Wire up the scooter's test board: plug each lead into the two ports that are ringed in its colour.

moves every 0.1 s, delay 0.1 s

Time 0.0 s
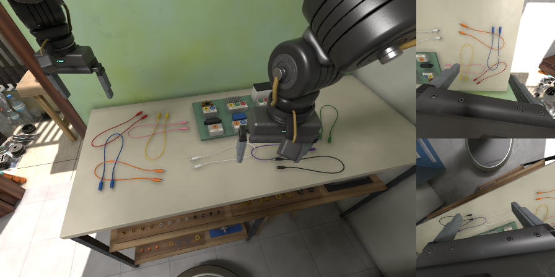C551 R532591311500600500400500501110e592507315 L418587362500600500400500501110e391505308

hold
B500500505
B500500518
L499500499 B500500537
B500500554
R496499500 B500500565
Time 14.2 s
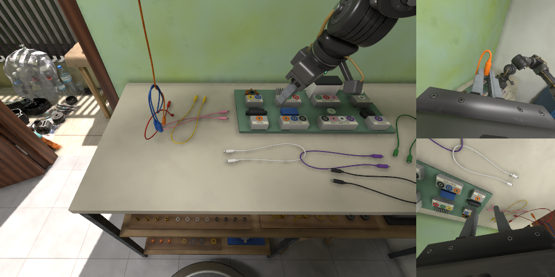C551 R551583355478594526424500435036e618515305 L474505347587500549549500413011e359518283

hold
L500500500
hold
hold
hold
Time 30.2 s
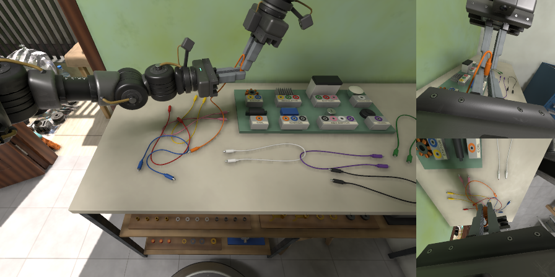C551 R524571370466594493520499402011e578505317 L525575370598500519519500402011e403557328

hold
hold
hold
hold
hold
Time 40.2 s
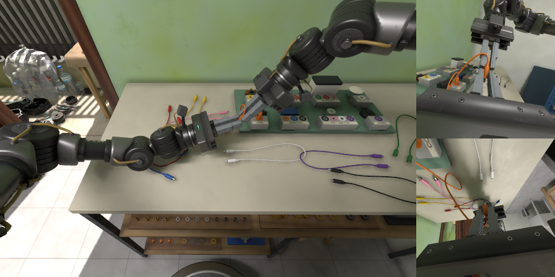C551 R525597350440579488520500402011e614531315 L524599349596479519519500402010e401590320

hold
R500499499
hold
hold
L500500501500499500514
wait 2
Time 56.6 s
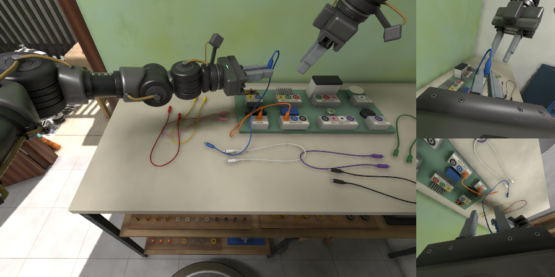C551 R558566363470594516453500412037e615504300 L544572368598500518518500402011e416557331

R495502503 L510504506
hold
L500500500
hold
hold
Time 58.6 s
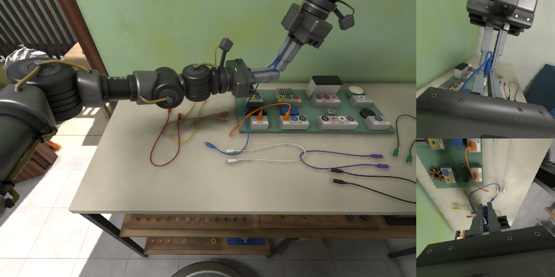C551 R546571370466594494519501402011e593504312 L548575370598500519519500402011e423560332

hold
hold
hold
hold
hold
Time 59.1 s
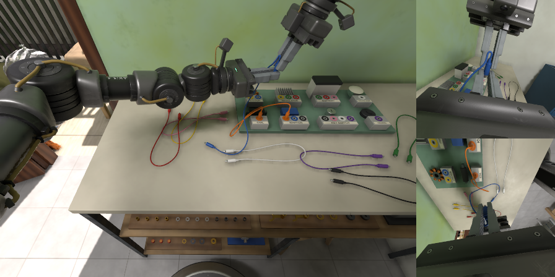C551 R546571370466594494519501402011e593504312 L548575370598500519519500402011e423560332

hold
hold
L500500501500499500514
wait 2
R500500500
R502501502 L496500499
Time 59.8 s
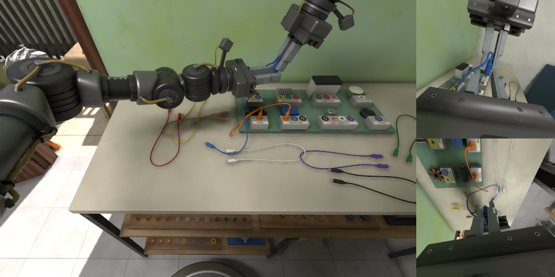C551 R546571370466594494519500402011e593504312 L548575370598500520520500402024e423560332

R506503505 L488500498
R509508511500503500500 L474500495500500501500
R510514520500509499500 L458501491500501502500
R508520527500515498500 L450507489502503510503
R506524531500519498500 L451515489505506522503
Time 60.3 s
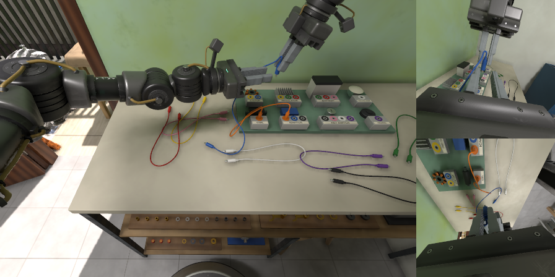C551 R549574373466594495515500401011e592506314 L539575368598501520520500402025e414559331

R503526532500520499500e492520514 L457523490507509532503e477437490
R503527532501521499500 L462529491508511537500
R503528531501521500500 L464533491508513539500
R501529531501520500500 L463536492507515539500
R500531531501519500500 L464537492506517538500
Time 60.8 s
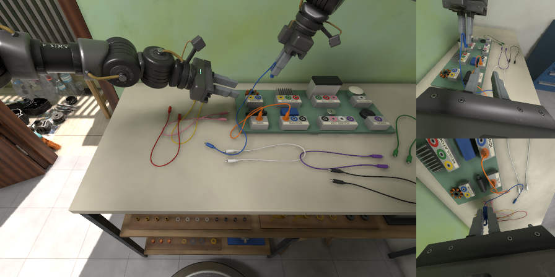C550 R551586388468595505484500401011e588516321 L520586364590542509503517401028e404536327

R499532531501519500500 L466539493505519538500
R499533529501518501500 L468540492504520538500
R499535527501517502500 L470541492502521537500e558476501
R499536524501513501500 L473540492501520534500e557492504
R498535520500508501500 L478538493499518529500e554505506
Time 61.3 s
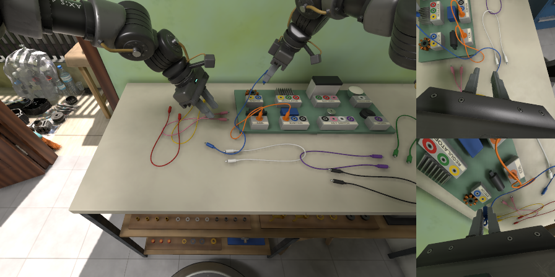C551 R551601402470594515456500410011e581530327 L504604361552585493463515408028e422518326

R498530514500504500500 L484534494499514522500e545510506
R499522507 L492526495499508513500e529510504
R500513503 L497516496e514508503
L500507498500501502500
hold
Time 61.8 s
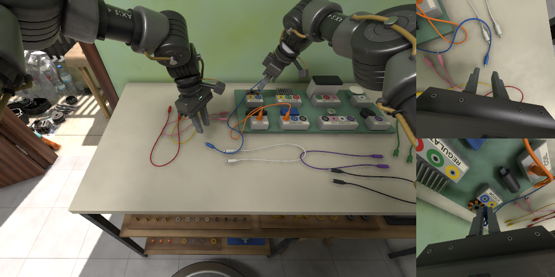C551 R551613407471594517449500414011e575541330 L497617358522596485444500417028e438521327

L500500500
hold
hold
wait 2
R501504498 L501508500e499509503
R501509498 L502516499e499518506
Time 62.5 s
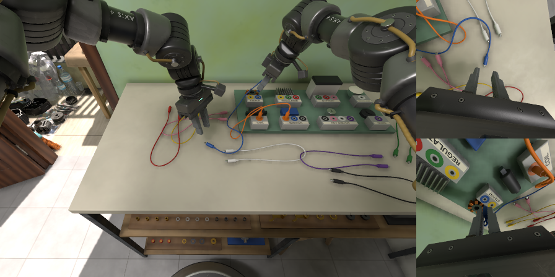C551 R551614408471594517449500414011e574541330 L497618358521597485444500417028e439521328

R501512498 L504528498500501500500
R500511499 L506533497
R501509499 L505534496
R501509499 L505528496
R501509499 L504520497
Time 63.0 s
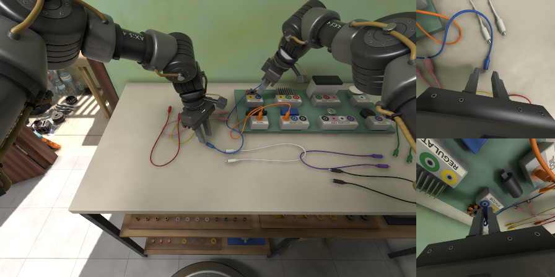C551 R551618407471594517449500414011e576543330 L499629357521597485443500418028e440531330

R501511499 L503513498500500500472
R502514499 L501507500
R503518498 L501503500
R502517499
R501514499
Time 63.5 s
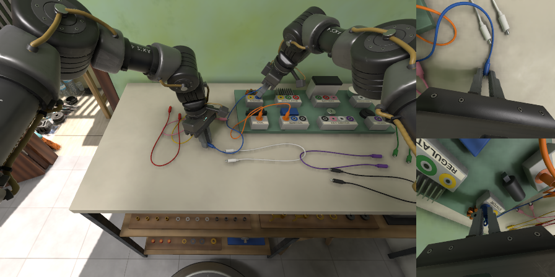C550 R552621408470593519449500414011e578545331 L500635357521597485443500418011e442535332

R500514500
R499513500
R500509500
R500506500
R501505500
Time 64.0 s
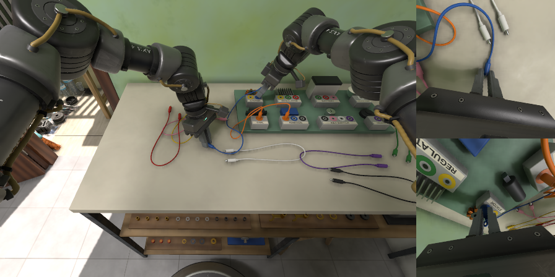C550 R551621408470593519449500414011e578546331 L500635357521597485443500418011e442535332

hold
hold
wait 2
R500503500499500499510 L501495502
R500501500499500499508 L501485502
L504467501500499498500
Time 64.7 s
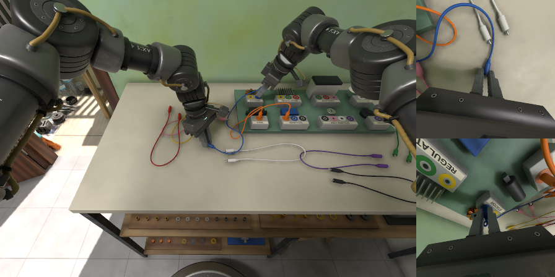C550 R551621407470594518449500414011e577545331 L500634356521597485443500418011e442535332

R501499499 L509455499499498494500
R502491497 L519453497495495483500
R505481496 L527460495492492472500
R510465492 L534469495489490464500
R513455485500500500518 L536475495487489461500
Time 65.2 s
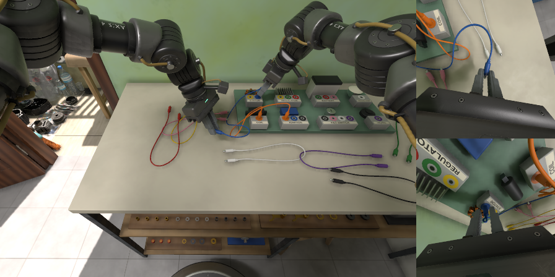C550 R552617406471594517449500414019e578543330 L508616355544588481450507414011e431529330

R513456469500503500500 L536480495487490462500
R511465454500505500500 L536483494487491463500
R507474441501508501500e572478468 L537485495487492464500
R504479436501509501500 L539486495485492463500
R501483431501510501500 L540488495484493462500
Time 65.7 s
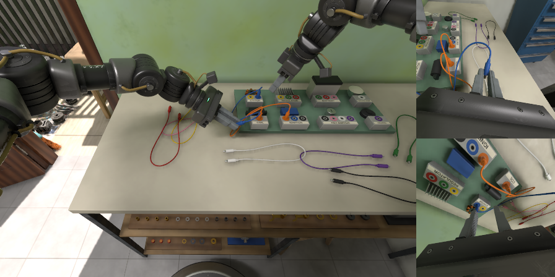C551 R557600388472594521443501418037e602529321 L525607353587544476469511406011e413555331

R499486429500510501500 L540489494484493462500
R498488428500511502500 L538491495486495465500
R498491429500511502500e533494472 L536492495488496469500
R496493434500511502500e524493477 L529494496491497478500
R495496440500510502500e516492482 L521496496494498487500
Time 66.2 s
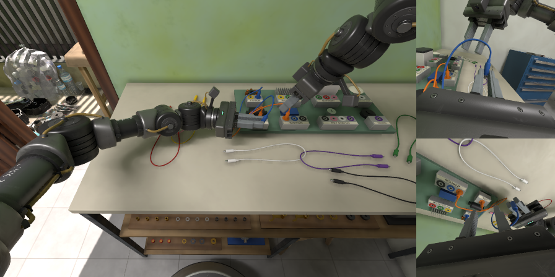C551 R556594356474593528429502429037e624526305 L542602350597488480480502402011e420590325

R492500455499508502500 L512497498497499494500
R491503473499505501500
R493504488499503501500
R496503496
hold
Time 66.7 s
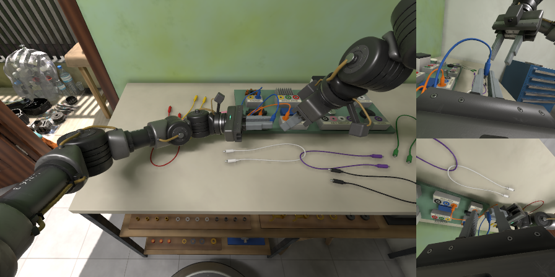C551 R553594341475592531423500437037e628524301 L547601349596479482481500402011e427598322

hold
L500500499
hold
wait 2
R499501505499492499492
R499502511499483498500
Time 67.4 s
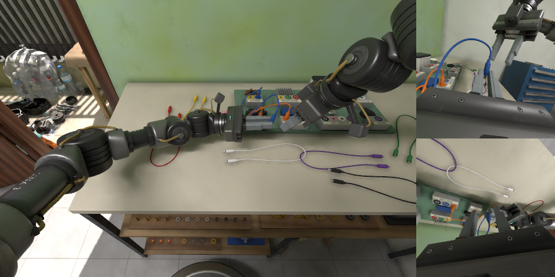C551 R553594341475592530423500437037e628524301 L547601349596479482481500402011e427598322

R497504516499469499500
R494504516499459500500
R490506514500457501500e493507509
R486506511501462502500
R484507508501475502500
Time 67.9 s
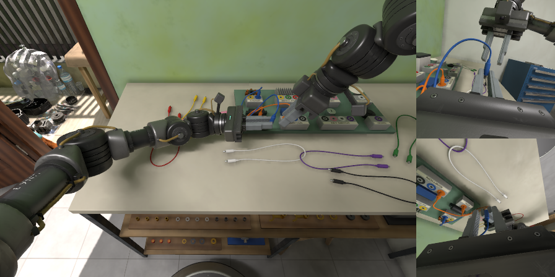C551 R551596347465593514460499408029e627528304 L547601349596479482481500402011e427598322

R486505505501489501496
R491503502
R496501500500500500500
hold
R500500500500500500475
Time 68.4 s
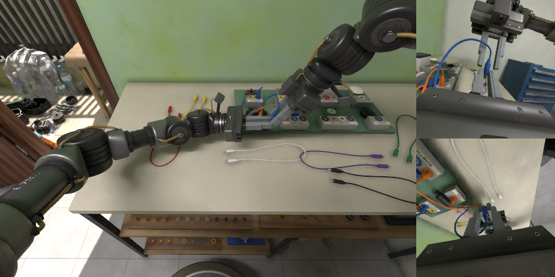C551 R546598349461592507481500402025e623529308 L547601349596479482481500402011e427598322

hold
hold
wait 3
L500500501500499500513
hold
hold
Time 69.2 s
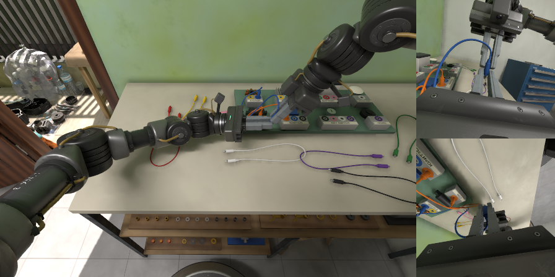C551 R546598349461592507481500402011e623529308 L547601349596479481481500402011e427598322

hold
hold
hold
R502500500 L495501500500500500503
R505500500 L488502501
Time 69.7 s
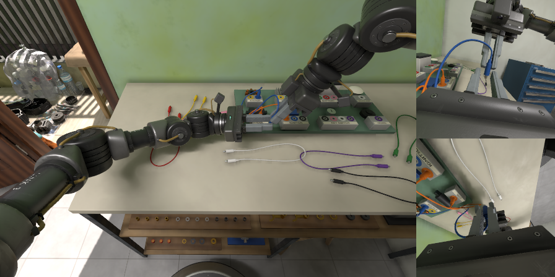C551 R546598349461592507481500402011e623529308 L547601349596479482482500402027e427598322

R511500503 L473505505499500501500
R518500508 L458508508498500503500
R523500513500501499500 L449510513493498511500
R525501517500502499500 L450508516487497521500
R524502519500502498500 L455506518481494530500
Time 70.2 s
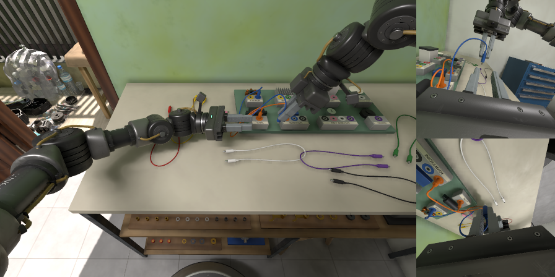C551 R553598352462592507481499402011e625530306 L531604353598487484483493402027e415596321

R524503521500503498500 L457505520478491535500
R523504521 L459506520478487535500
R523504522500503499500 L458505522478485535500
R522505523500502498500 L458506522479482534500
R522506523500502498500e493498505 L459506523480479533500
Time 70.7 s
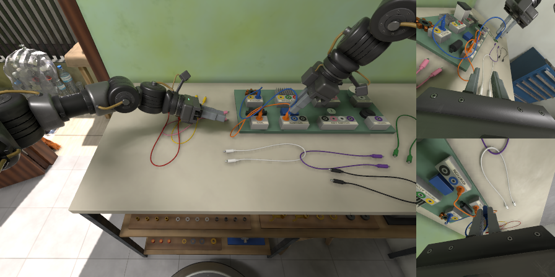C551 R564600362464593508477500403011e626530306 L511607363593537498515458410027e397573323

R521508523500502498500e492499506 L460507522481476533500
R520510523e493501506 L459507523483473532500
R519513522500502499500 L459507523485471532500
R518516520500502499500 L460509523487469531500
R515519517500502499500 L461510524489467531500
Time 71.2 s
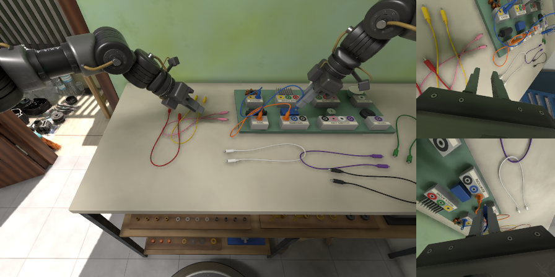C551 R574605373466594508474499403011e622531309 L492610374559579514569459441027e399551327

R511520513 L461512524492466530500e546467510
R507519508 L465512523496467528500
R504513504 L469514521499469525500
R501508501 L477515516500476519500e547492507
L485515512500486512500e531495503
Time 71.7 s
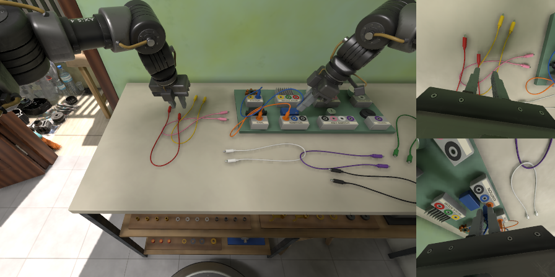C551 R578612377467594509473499404011e619535312 L476615383514596524598489485027e419537331

L493512507500494505500
L497507503
hold
hold
hold
hold
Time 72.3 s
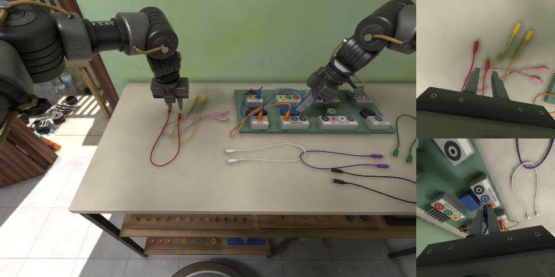C551 R578613377467594509473500404011e620536312 L472620387501597525600500498027e427537332

R500500500
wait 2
R500505499 L501506505500498500491
R500510498 L502513509500496500500
R501512498 L502524514500495500500
R501511500 L503530515500496500500
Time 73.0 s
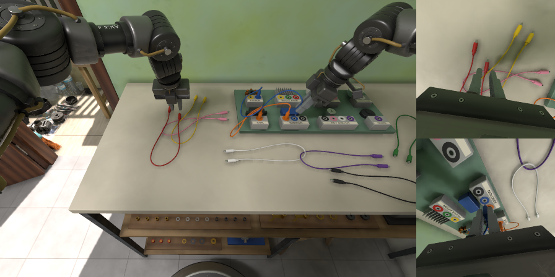C550 R578615377467594509473500404011e620537312 L473623389500597525600500501018e429538332

R500509500 L501530514501497500500
R500508500 L501526510
R500509499 L500519507
R501510499 L500513504500500500482
R503516499
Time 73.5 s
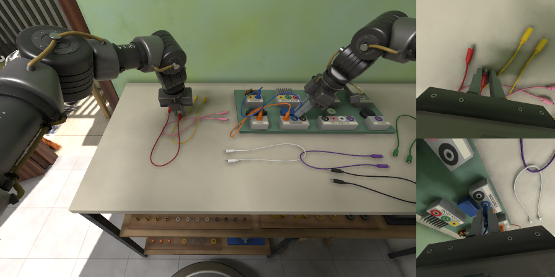C550 R578619377467594509473500404011e621539313 L473634394499597526600500505018e435548334

R503518499
R503517499
R502513500
R501513500
R500512500
R500508500
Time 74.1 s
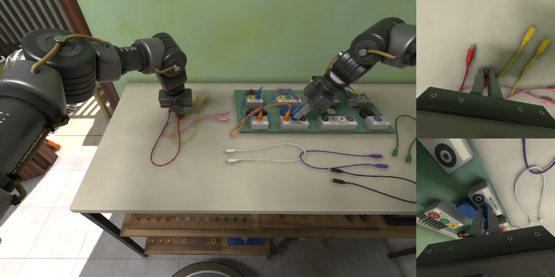C550 R578621378466593510473501404011e621542313 L473635395499597526600500505011e436549334

R501505500
R501504500
hold
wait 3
R501502500499500499510 L501494501
R501501500499500499507 L502484501
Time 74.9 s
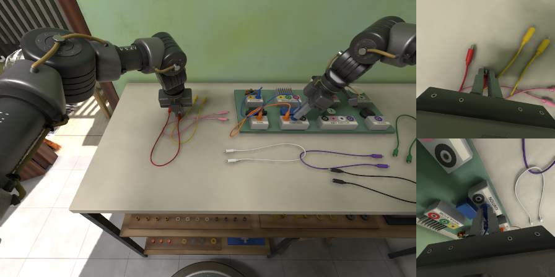C550 R578621377466594510473500404011e621541313 L473635395499597526600500505011e436549334

L507466499500499498500
R500498500 L514454495499496494500
R501493499 L525451490496490486500
R504487498 L534458487493484477500
R508477497 L541467486490480472500
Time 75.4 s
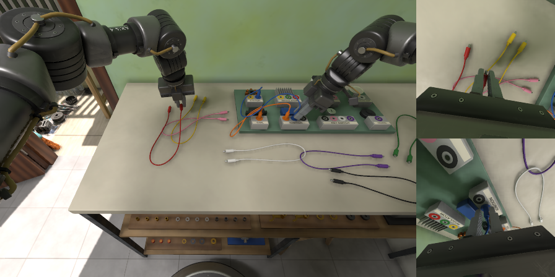C551 R578620377467594509473500404018e620540313 L478620393505597524599492510011e434540333

R511467496500501500519e507478490 L543471485487479470500
R508459494500502500500 L546474483484479470500
R503457490500505499500 L546476483482479470500
R492460486500509499500 L548478483480480471500
R484466483500514499500 L548480484478481471500
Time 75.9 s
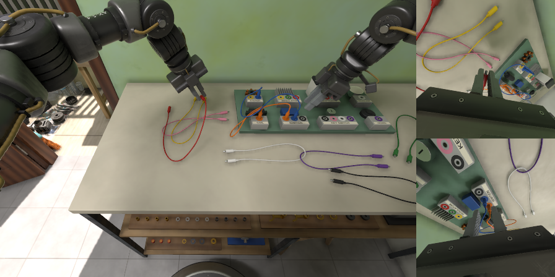C551 R582606375467594510471500404033e623532308 L498606386542590512578457546011e427543333

R477472482499516499500 L548481484476483473500
R473474482499517500500 L549482484474484473500
R471476482499518500500 L549483484473486475500
R470478482500519500500e497485496 L548485484471487475500
R468480483500519500500e493479497 L548486484469489476500
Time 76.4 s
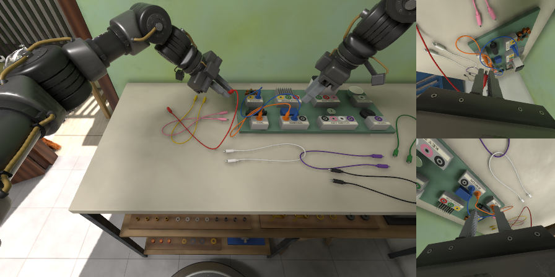C551 R573593367472594516450500413037e626526304 L518598379572569499544456578011e428557333

R467482484500519501500e488478500 L548488484469491477500
R468486488500517501500e485482504 L544491486470494480500
R472491493501515501500 L539494488474496483500
R478496498501510501500 L530497492482498488500
R485500501 L521499494490499493500
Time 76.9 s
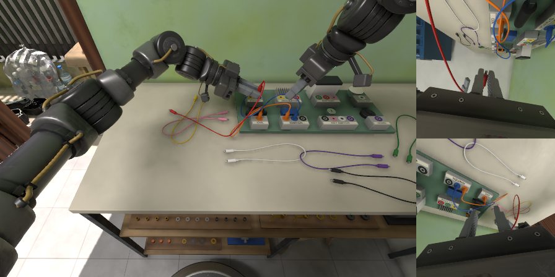C551 R557584360478594525426501433037e620517305 L541592371593533484519493598011e439573332

R492502502 L511500497
hold
hold
hold
hold
hold
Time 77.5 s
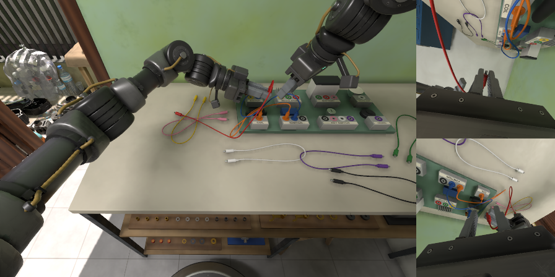C551 R553584361478594527423500436037e618517307 L547592369595525482518500598011e443576330

R500501506499493499492
R499501511498483497500
R496503516498469496500
R493504516498459496500e477495513
R489506514498457497500
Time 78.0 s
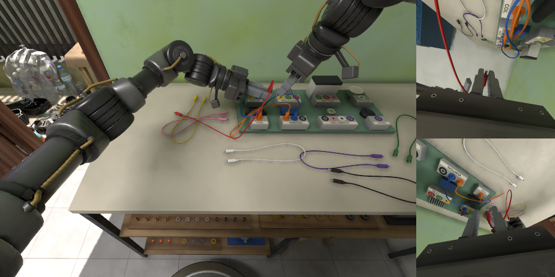C551 R552585365476595518442501419029e615517309 L547592369595526482518500598011e443576330

R487507511498462498500
R485508507499476500500
R487507504500489500496
R492505501
hold
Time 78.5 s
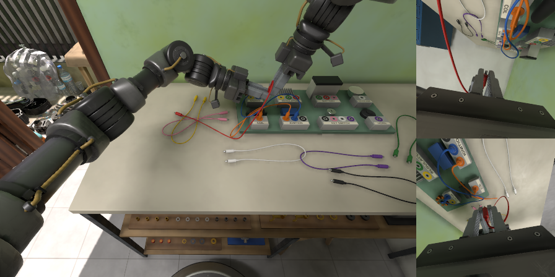C551 R547588369472596505482499402025e604517315 L547592369595526482518500598011e443576330

hold
R500500500500500500475
hold
hold
hold
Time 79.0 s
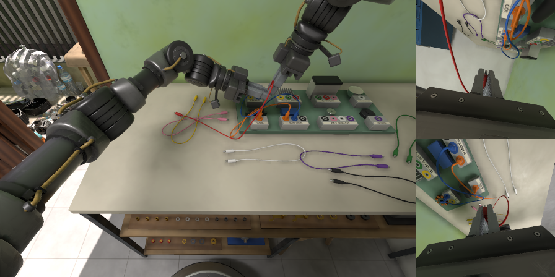C551 R546589369472596505482500402011e603517316 L547592369595526482519500598011e443576330

hold
hold
L500499501500500500514
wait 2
R500500499500500500500
hold
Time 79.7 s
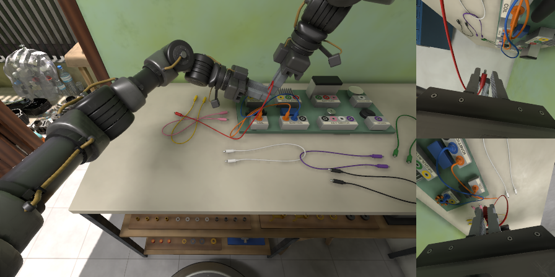C551 R546589369472596505482500402011e603517316 L547592369595526482519500598025e443575331

hold
L495499500
R501500500 L487497502
R500501500 L472494505501500502503
R497502501 L456491508502500504500
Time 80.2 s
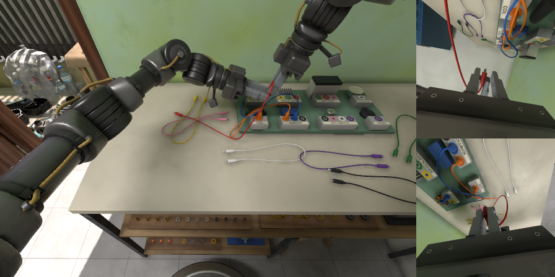C551 R546589369472596505481500402011e603517316 L544592370595526482518500598025e442575331

R493503502 L445494511505500512500
R491503503 L443502514510501523500
R491503502 L446511515514502533500
R494503501 L448517516516503538500e499434504
R496503501 L448521517515503540500e508433501
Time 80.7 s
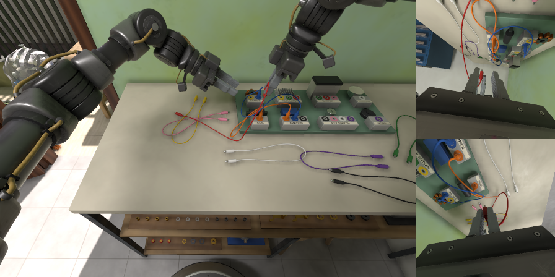C551 R544590370473596505482500402011e601518317 L521592376582556487521492598028e430562333

R497502501 L447523518515504541500e520435497
L446525518514505541500e531442494
R499500500 L446527518513506542500e543454492
R500500500 L447528518511506542500e554471491
L450530518510507542500e563491491
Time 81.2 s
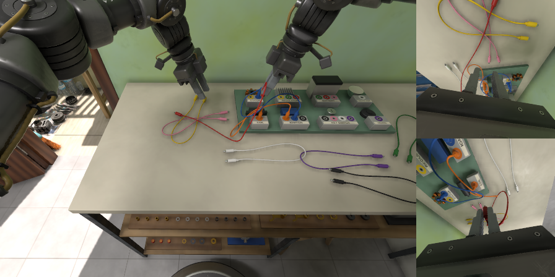C551 R542591371472596505481500402011e600518318 L496604384532595500535488593028e438535332

L454531517509506539500
L460530515507506535500
L469527512505504526500
L481521508503503516500
L490515504
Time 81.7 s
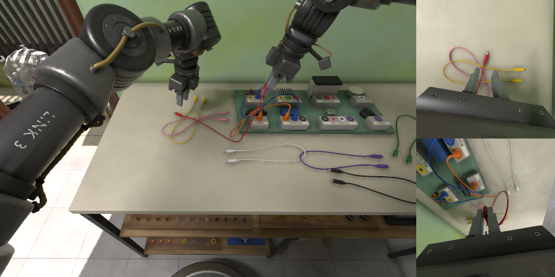C551 R542591371472596505481500402011e600519318 L477617391481597511546499589028e464539328

hold
hold
hold
hold
hold
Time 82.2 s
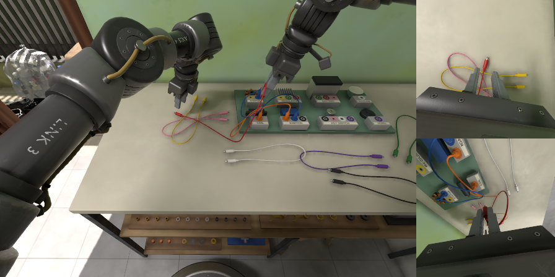C551 R542591371472596505481500402011e600519318 L475620392477597512547500588028e466543327

hold
hold
L496506502500502500500
L492513504500503500500
L487523506500504500500
L486530507500503500500
